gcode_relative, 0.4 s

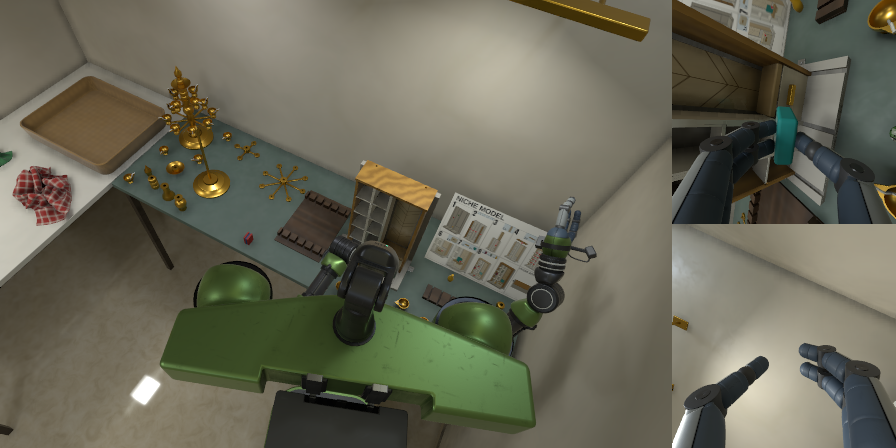R 499 -526 1446, 91 -38 16, -5 -51 -86, 33, tips 0 -25 145, 12 24 147, -12 24 147. L 555 -65 944, 62 -47 -63, -63 17 -75, 16, tips 0 18 145, 12 -15 146, -12 -15 146. Base. Camera -217 35 2276, 56 2 -83, 14 -99 6

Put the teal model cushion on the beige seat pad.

T1 G91 G1 X0.0 Y0.0 Z0.0 A0.0 B0.0 C0.0 S33.3
T2 G91 G1 X-5.2 Y-15.5 Z0.0 A12.3 B-7.4 C-22.0 S1.2
